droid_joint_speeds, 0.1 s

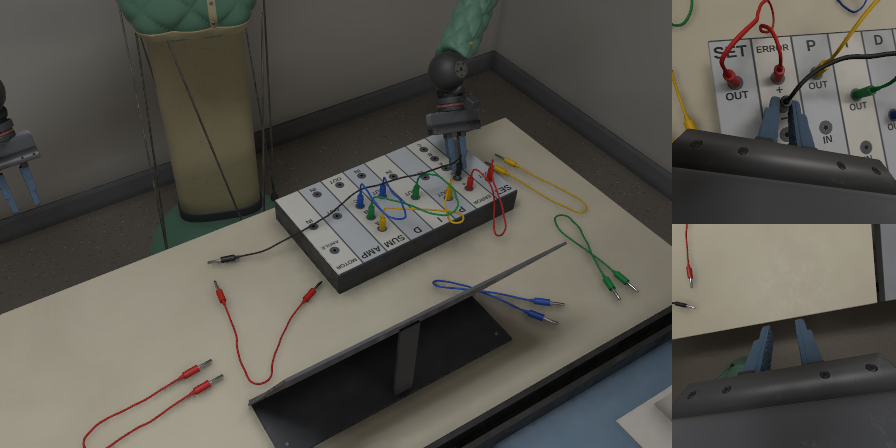R joints 31 62 -32 124 61 -82 25, 684 -353 1034, 39 14 -91, 35 -94 0, 29. L joints 91 91 -124 124 33 -39 63, 590 542 894, 59 1 -80, 1 -100 0, 13. Torso joints 776. Camera 1775 8 1938, -70 15 -70, 21 98 0

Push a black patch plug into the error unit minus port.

[0.00, -0.01, 0.00, -0.01, 0.00, 0.00, 0.00, 0.73, -0.06, -0.06, -0.02, -0.05, -0.11, 0.05, 0.12, 1.00, -0.001]
